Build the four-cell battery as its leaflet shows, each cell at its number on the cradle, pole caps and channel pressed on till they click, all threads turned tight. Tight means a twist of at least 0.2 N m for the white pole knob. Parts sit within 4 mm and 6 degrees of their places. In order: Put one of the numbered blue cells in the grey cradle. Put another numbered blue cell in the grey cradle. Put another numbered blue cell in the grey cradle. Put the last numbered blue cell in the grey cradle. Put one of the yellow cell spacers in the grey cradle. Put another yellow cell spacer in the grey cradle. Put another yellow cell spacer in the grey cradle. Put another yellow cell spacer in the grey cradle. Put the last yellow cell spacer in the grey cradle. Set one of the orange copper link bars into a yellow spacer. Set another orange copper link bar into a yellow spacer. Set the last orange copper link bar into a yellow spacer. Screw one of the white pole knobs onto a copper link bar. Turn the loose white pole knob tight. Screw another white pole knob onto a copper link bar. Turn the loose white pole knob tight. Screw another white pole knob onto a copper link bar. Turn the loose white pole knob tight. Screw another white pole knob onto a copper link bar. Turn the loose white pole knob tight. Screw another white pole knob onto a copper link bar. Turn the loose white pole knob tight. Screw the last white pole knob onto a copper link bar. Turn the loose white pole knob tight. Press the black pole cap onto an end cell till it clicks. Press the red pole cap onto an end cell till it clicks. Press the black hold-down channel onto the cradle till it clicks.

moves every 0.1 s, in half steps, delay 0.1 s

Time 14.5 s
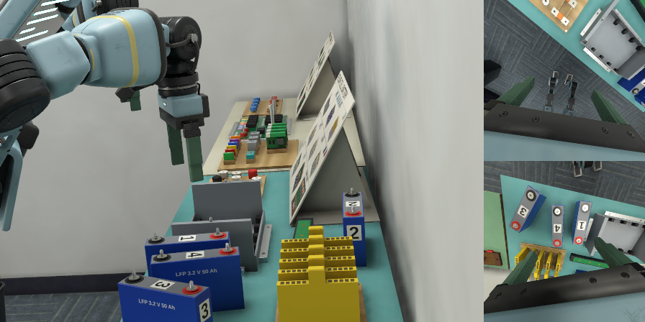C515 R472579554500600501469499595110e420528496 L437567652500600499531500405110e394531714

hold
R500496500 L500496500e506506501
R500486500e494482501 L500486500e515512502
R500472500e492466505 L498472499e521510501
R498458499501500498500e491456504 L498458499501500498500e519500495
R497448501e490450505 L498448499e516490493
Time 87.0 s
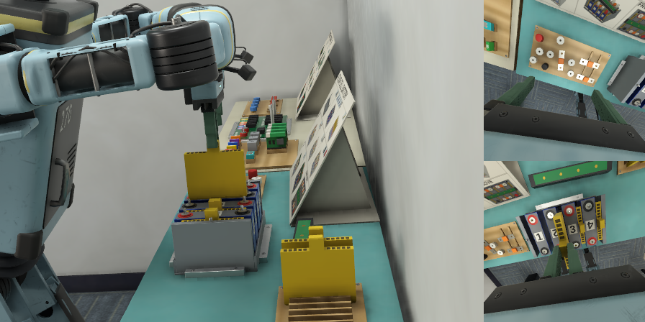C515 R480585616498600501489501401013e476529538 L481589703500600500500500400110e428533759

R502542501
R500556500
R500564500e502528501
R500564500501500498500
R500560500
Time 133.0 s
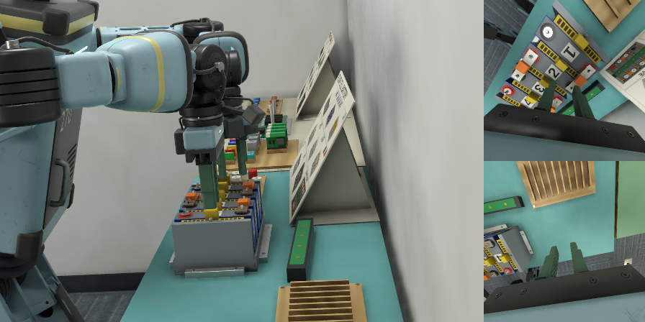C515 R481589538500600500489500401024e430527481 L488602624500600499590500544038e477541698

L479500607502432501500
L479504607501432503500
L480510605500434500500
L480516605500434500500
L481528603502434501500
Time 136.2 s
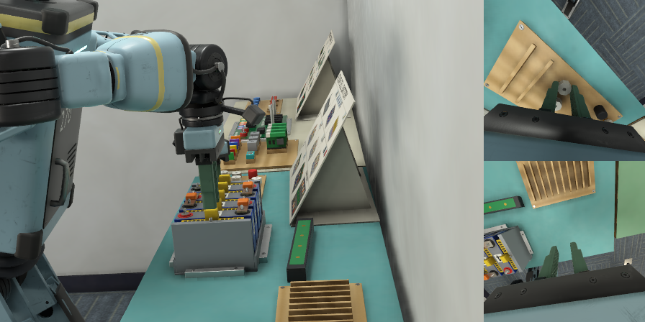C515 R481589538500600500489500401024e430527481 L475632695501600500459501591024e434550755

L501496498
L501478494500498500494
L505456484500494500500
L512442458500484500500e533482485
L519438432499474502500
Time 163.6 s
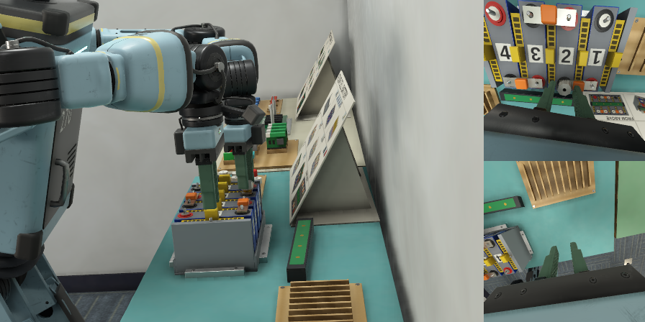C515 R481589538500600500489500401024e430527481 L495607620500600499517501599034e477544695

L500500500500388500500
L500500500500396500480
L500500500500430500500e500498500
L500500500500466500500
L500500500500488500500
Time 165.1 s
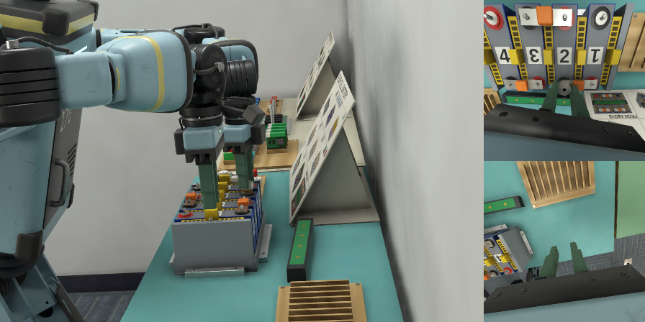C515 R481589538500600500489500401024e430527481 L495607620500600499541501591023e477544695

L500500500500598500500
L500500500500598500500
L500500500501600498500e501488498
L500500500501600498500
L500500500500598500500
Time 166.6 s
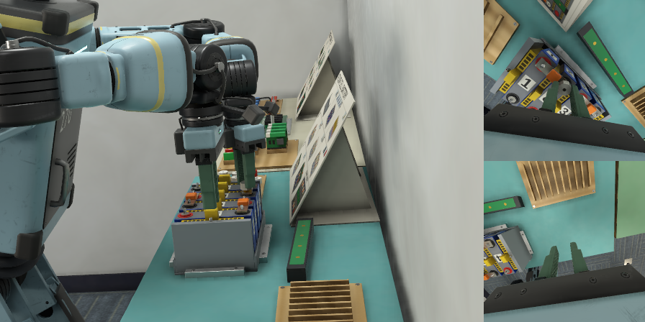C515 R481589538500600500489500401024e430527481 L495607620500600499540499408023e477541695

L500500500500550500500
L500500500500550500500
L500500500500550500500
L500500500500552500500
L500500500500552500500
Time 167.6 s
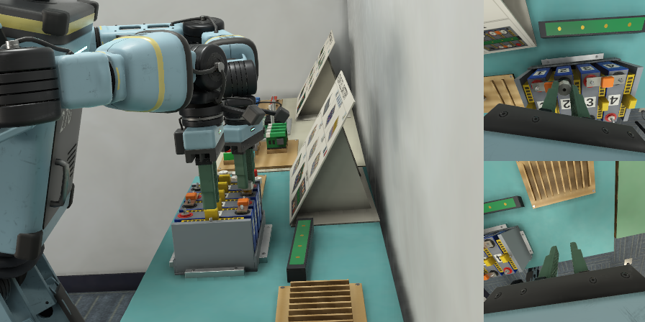C515 R481589538500600500489500401024e430527481 L495607620500600499456499410023e477540695

hold
hold
hold
hold
L500498500500498500513
hold
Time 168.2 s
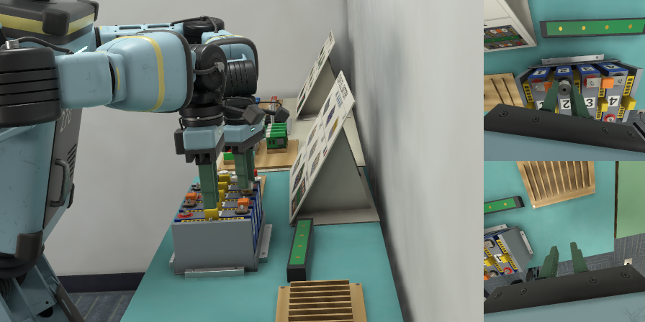C515 R481589538500600500489500401024e430527481 L495607620500600499460499408024e477540695

L500498500
L499494502500498500500
L500474507500494500500
L499456521500486500500
L496460552500466500500
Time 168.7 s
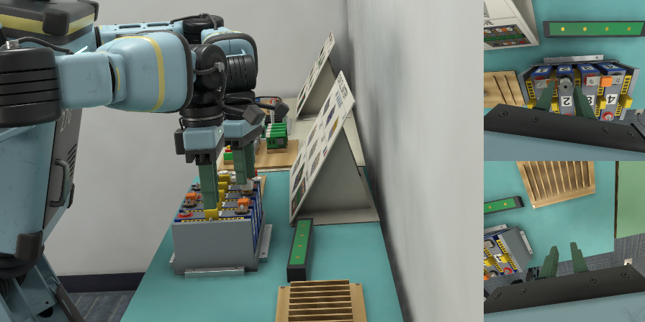C515 R481589538500600500489500401024e430527481 L495603621500600499463499407036e477538696

L493480585500444500500
L491500602500434500500
L492512605499432502503
L491522602499432502500
L492528601502432501500e455506585
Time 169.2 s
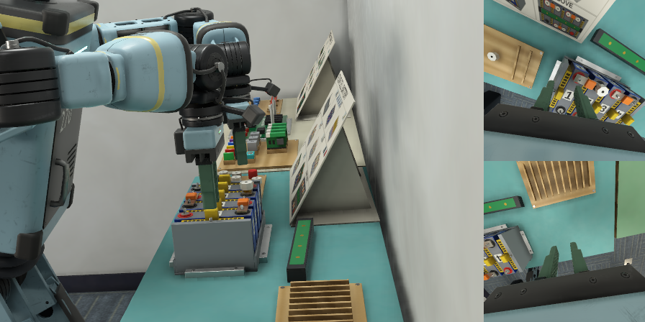C515 R481589538500600500489500401024e430527481 L493601645500600499516499401039e471536716

L493532604502432501500e451506580
L493530604500432500500
L490532604500432500500
L491530602500432500500
L491530602502432501500
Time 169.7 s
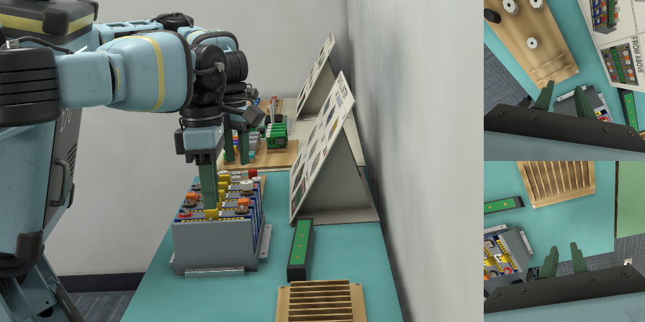C515 R481589538500600500489500401024e430527481 L491609673501600499572499431039e457539739

L491530602502432501500
L494530602500432500500
L494530602500434500500e434502546
L491530602500434500500e435498540
L491530598500436500500
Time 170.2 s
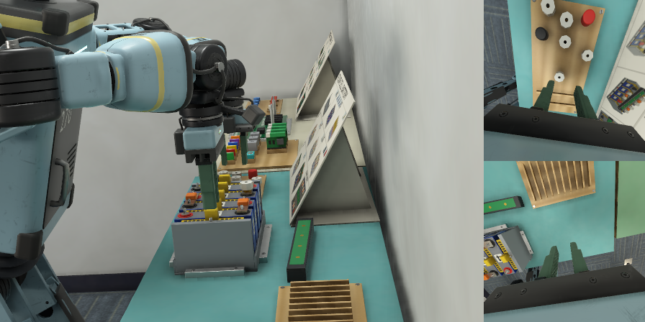C515 R481589538500600500489500401024e430527481 L488618700500600499599500487039e439542754

L494528583500446500500
L496526561500460500500
L500522535500476500500
L501518514500490500500
L501512503
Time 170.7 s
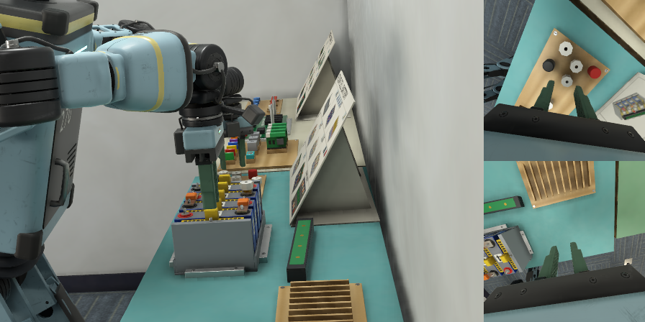C515 R481589538500600500489500401024e430527481 L487625717500600499597500526039e427543759

L500508500
hold
L498502499
L500502500
L500502500
hold
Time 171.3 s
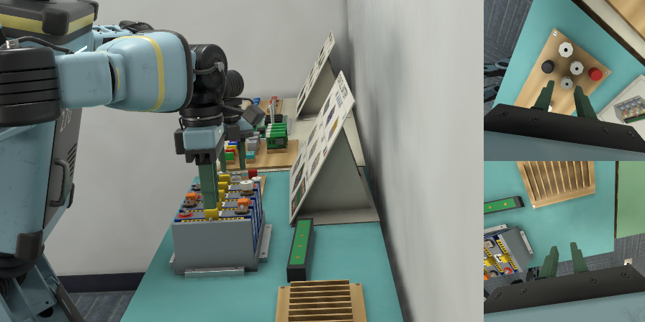C515 R481589538500600500489500401024e430527481 L487626717500600499597500526039e427543759

hold
L504516500
L509530501503502499500
L506528501
L503518499
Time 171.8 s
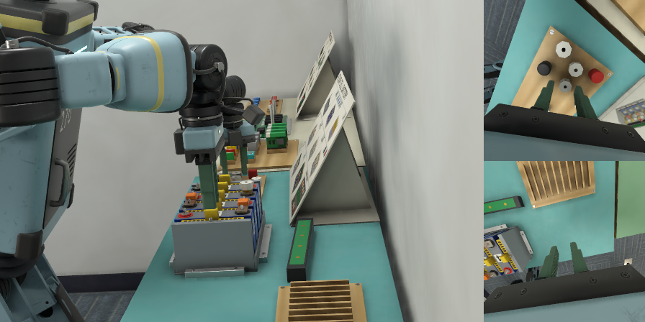C515 R481589538500600500489500401024e430527481 L488630717500600500597500525039e429545758

L500510500
L500506500
hold
L500502500500500500479
hold
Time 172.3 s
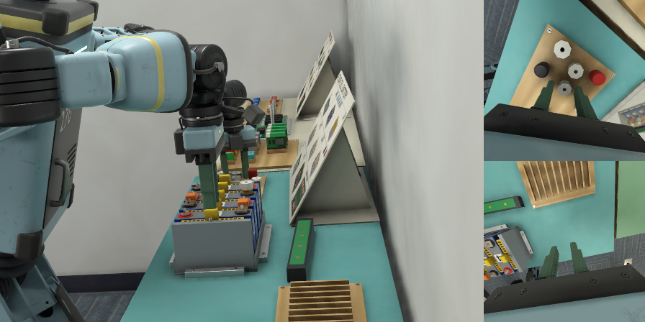C515 R481589538500600500489500401024e430527481 L488632717500600500597500525039e430546758

hold
hold
L501496498
L500474493500494500494
L501452479500486500500
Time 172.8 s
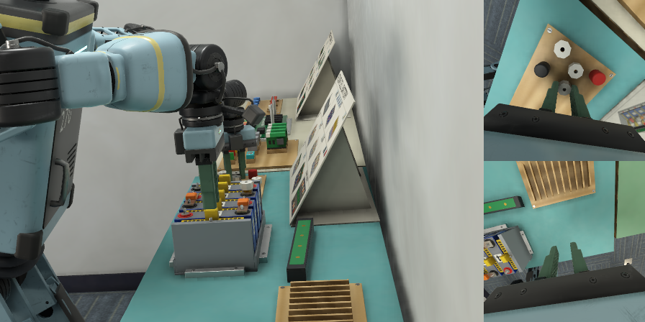C515 R481589538500600500489500401024e430527481 L488632717500600500597500525023e430546758

L501444449500468500500
L502448417500450500500e539486482
L504452399500440500500
L506454395500436500500
L503456396499434502500
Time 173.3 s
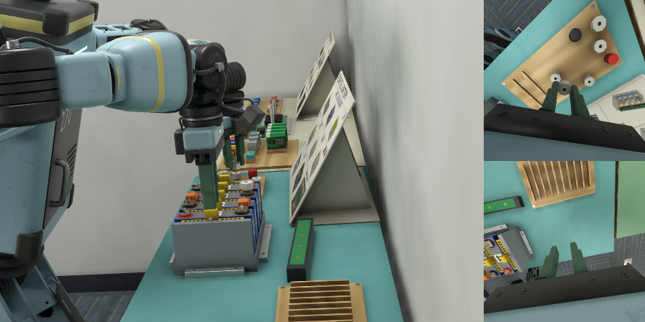C515 R481589538500600500489500401024e430527481 L489618698501600500579499561023e437542755

L503454396500434500500
L503454396500436500500e567488445
L503456396500434500500e566486439
L503458396500434500500e564486434
L503460396500434500500
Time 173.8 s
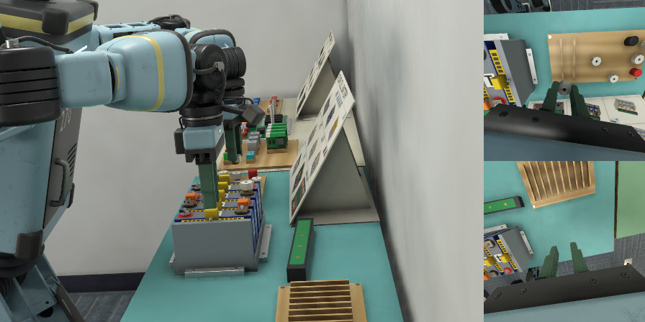C515 R481589538500600500489500401024e430527481 L489606670500600501530500595023e454540741

L504464394498434499500
L504470390498432499500
L504478390500430500500
L503484389500430500500e546492402
L504490390498430499500
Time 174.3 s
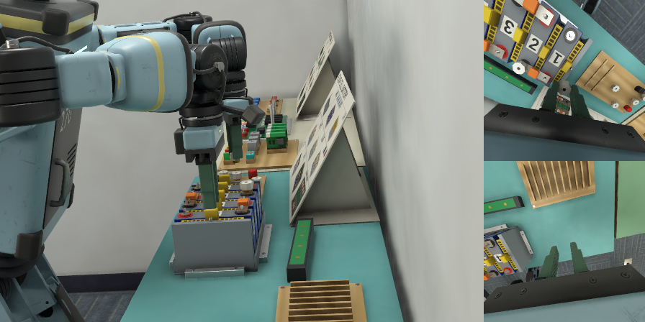C515 R481589538500600500489500401024e430527481 L490597641499600500469499595023e470539719

L504494390498430499500
L503496389498430499500
L504498387498430499500
L504502390500430500500
L503506392500432500500
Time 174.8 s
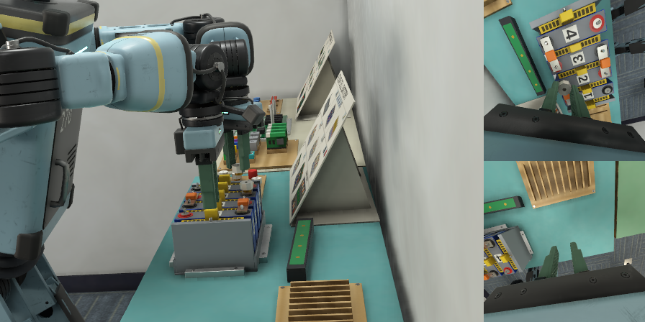C515 R481589538500600500489500401024e430527481 L492596611499600499418500557023e478539691

L502514409499444497500
L503522434499460497500
L502524466498476499500
L501520487498490499500
L501514498
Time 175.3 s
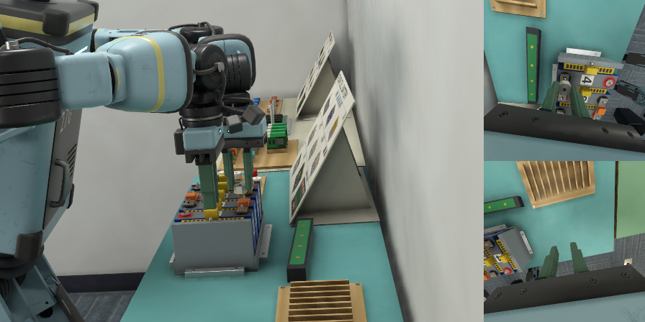C515 R481589537500600500489500401024e430527481 L492601593500600499402500521023e477541669

L500510500500500500500
hold
L500502500
hold
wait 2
L499510502
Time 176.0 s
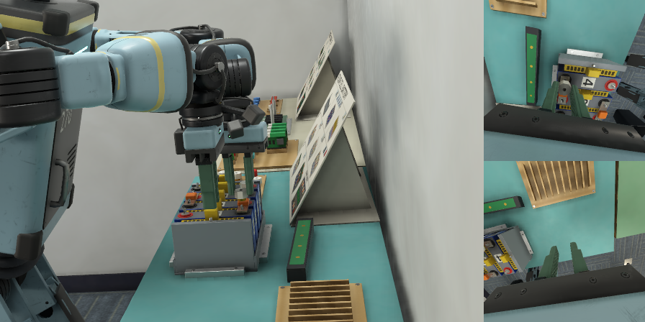C515 R481589538500600500489500401024e430527481 L492603593500600499402500520023e477543669

L497518501500502500500
L497520501
L500514500
L500508500
hold
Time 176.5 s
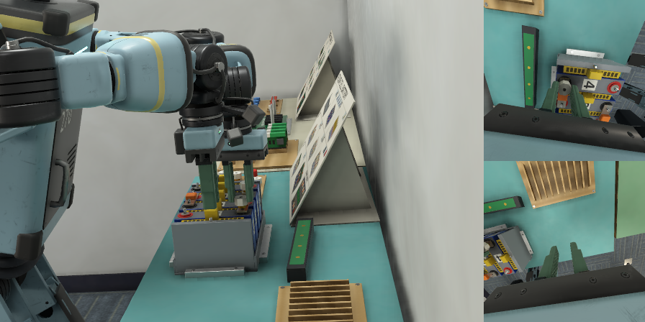C515 R481589538500600500489500401024e430527481 L492606593500600499402500521023e477545669

hold
L500504500500546500500
L500504500500594500500
L500504500500612500500
L500504500500614500500
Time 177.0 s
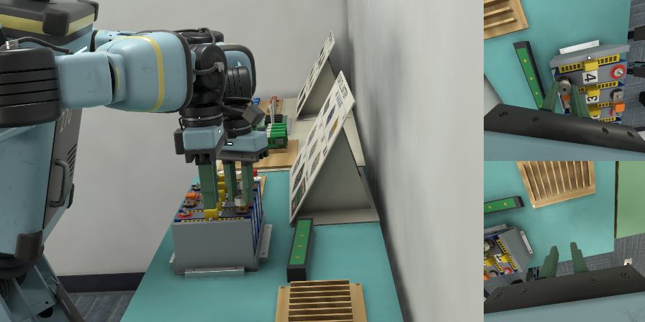C515 R481589538500600500489500401024e430527481 L492606593500600499420500560023e477544669

L500504500500614500500
L500504500500614500500
L500504500500614500500
L500504500500614500500
L500504500500616500500
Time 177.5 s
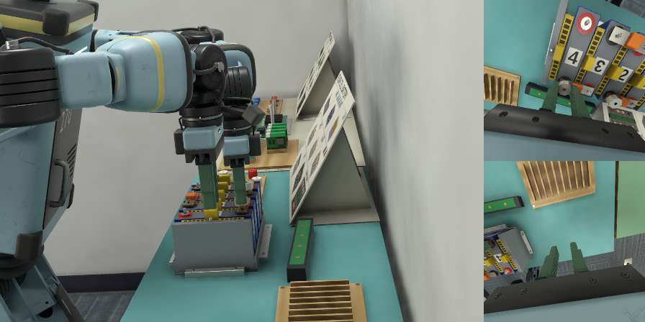C515 R481589538500600500489500401024e430527481 L492606593500600499512501599023e477543669

L500504500500616500500
L500504500500614500500
L500504500500614500500
L500504500500614500500
L500504500500614500500
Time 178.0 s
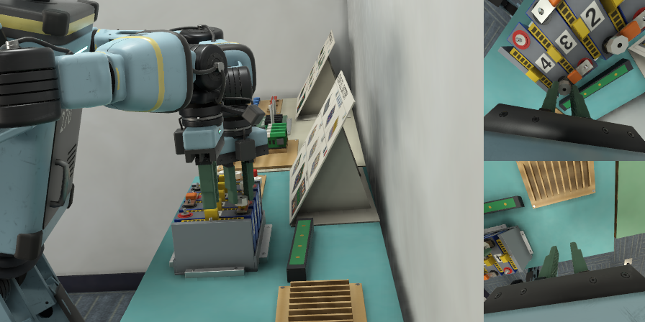C515 R481589538500600500489500401024e430527481 L492606593500600499592501539023e477543669

L500504500500614500500
L500504500500614500500
L500504500500614500500
L500504500500614500500
L500504500500614500500
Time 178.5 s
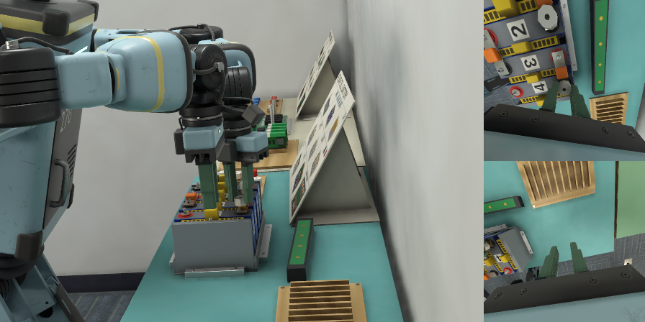C515 R481589538500600500489500401024e430527481 L492606593500600499580500440023e477542669

L500504500500614500500
L500504500500614500500
L500504500500614500500
L500504500500614500500
L500504500500614500500
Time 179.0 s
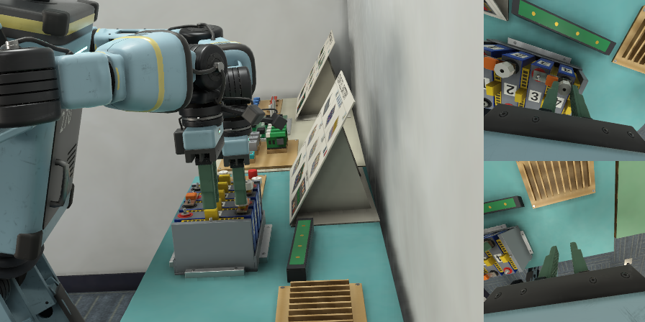C515 R481589538500600500489500401024e430527481 L492606593500600499488499401023e477542668

L500504500500614500500
L500504500500608500500
L500504500500574500500
L500504500500538500510
L500502500500520500500
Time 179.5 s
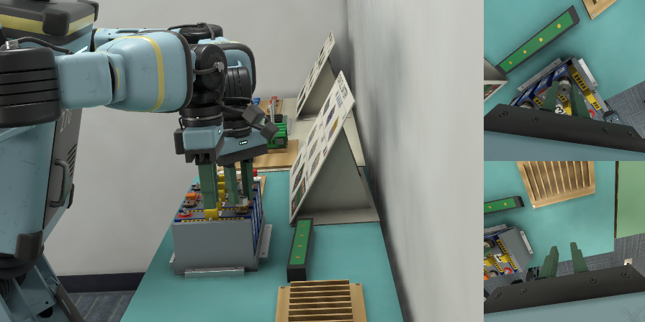C515 R481589538500600500489500401024e430527481 L492606593500600499418500443023e477541668

L500502500500506500500
L500498500500462500500
L500498500500416500500
L500500500500392500500
L500502500500386500500
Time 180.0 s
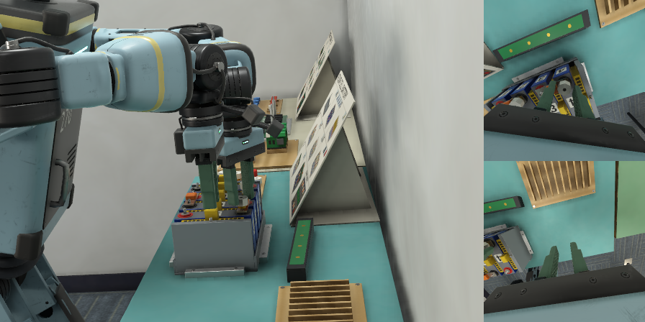C515 R481589538500600500489500401024e430527481 L492606593500600499441500419033e477541668

L500500500500386500500
L500500500500388500500e500496500
L500500500500388500500
L500500500500388500500
L500500500500386500500
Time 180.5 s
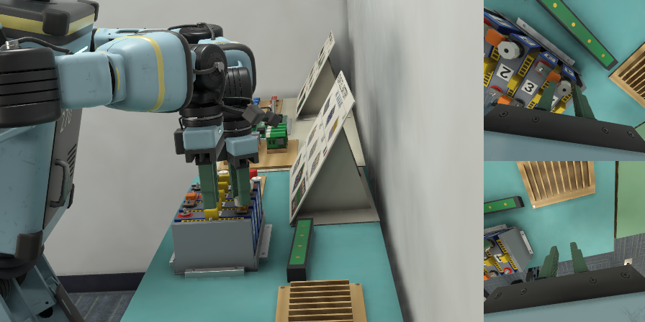C515 R481589538500600500489500401024e430527481 L492607593500600500541500409033e477541668

L500500500500386500500
L500500500500386500500
L500500500498388499500
L500500500498388499500
L500500500500388500500
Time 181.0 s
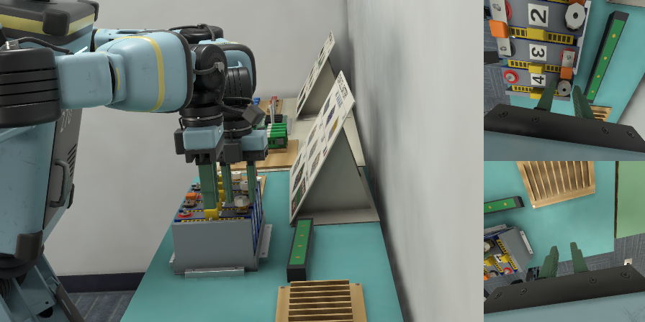C515 R481589538500600500489500401024e430527481 L492607593500600499600500490033e477542669

L500500500500386500500
L500500500500386500500
L500500500500386500500
L500502500500388500500
L500502500500388500500e498498499
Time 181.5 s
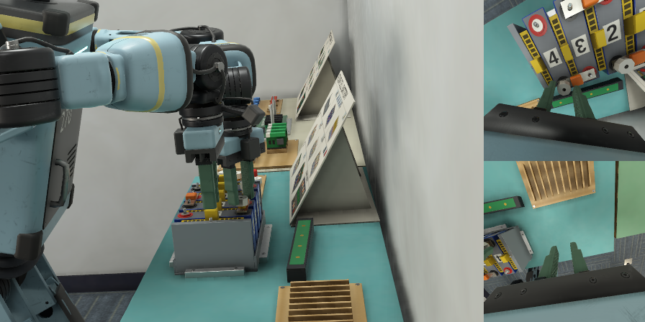C515 R481589538500600500489500401024e430527481 L492606593500600499558501581033e477543669

L500500500500386500500
L500498500500386500500
L498502499499388502500
L500500500500388500500
L502500501500388500500
